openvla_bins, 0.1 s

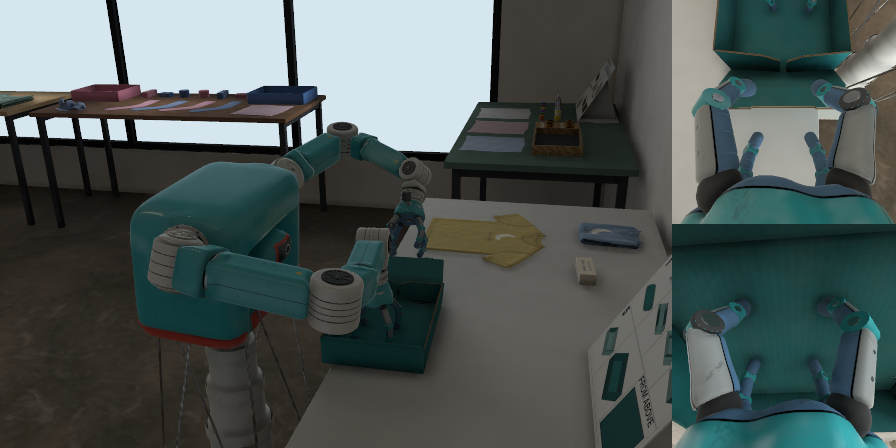R 89 241 1517, 4 93 36, 89 -20 41, 92, tips 0 -53 123, 53 0 123, 0 53 123, -53 0 123. L 179 61 1742, -16 92 -35, -83 -32 -46, 80, tips 0 46 123, 46 0 123, 0 -47 123, -47 0 123. Base. Camera 781, -4 -93 -35

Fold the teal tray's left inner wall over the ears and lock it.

128 128 128 128 128 128 185 128 128 128 128 128 128 128 128 128 129 128 128 128 128 128 128 128 128 161 128 128 128 128 128 128 128 128 128 128 128 128 128 128 128
